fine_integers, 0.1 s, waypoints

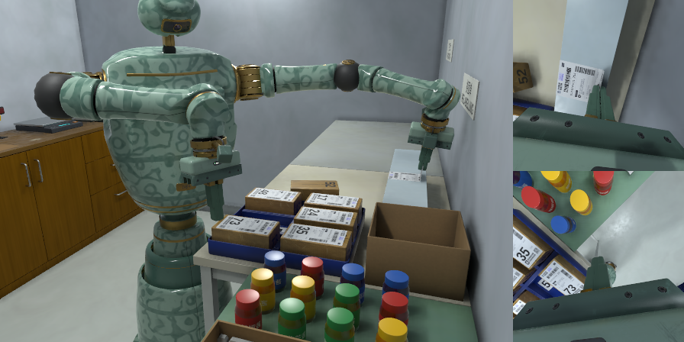R 560 -38 162, 9 3 -100, 24 -97 0, 0. L 453 627 139, -23 7 -97, 71 69 -12, 0. Base. Camera 1258 -259 475, -87 39 -30, 41 91 -2
56025,-3790,16192,-30992,-3832,-1443,0,45273,62676,13889,-11505,-26588,390,0,0,0,0

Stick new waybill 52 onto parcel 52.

55987,-3843,16151,-30991,-3832,-1443,2,44183,61520,17672,-11528,-26604,378,8,2,1,-2
